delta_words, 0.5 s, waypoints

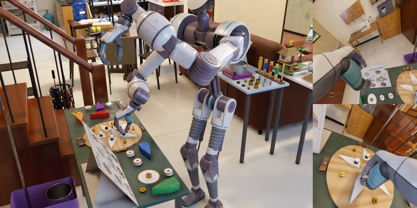R -233 967 1654, -1 100 -1, -100 -1 8, 11, tips 22 42 153, 31 72 155, 5 75 155. L -227 449 1440, 0 100 1, 77 -1 64, 50, tips 22 -23 153, 30 -93 155, 6 -93 154. Camera 1819, -1 43 90, 100 3 0

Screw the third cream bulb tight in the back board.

R right 2 away 2 ccw 22 open 11t500495500i500507499m500506500 L away 1 open 1t500501501i500499500m500500501
